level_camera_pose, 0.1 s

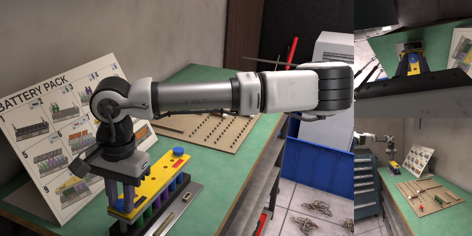R -109 458 529, -1 100 0, -91 -1 40, 25. Base. Camera 557, 0 45 89, 100 0 0
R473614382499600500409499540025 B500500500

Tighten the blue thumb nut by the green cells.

R473614382499600500417499555015
